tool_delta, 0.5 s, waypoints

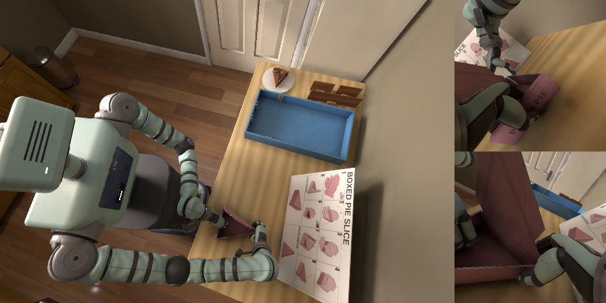R 42 934 -10, -33 94 9, 44 7 89, 28, tips 8 20 105, 17 61 105, 3 59 106. L -92 955 21, 6 100 -3, -93 7 36, 1, tips 13 -34 102, 16 -48 104, 4 -47 103. Base. Camera 971, -6 94 34, 100 6 0

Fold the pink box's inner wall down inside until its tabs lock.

R459482467492483499524t503487500i501511500m500512499 L499499502500500500499t502483493i501511495m500503498 B500500500
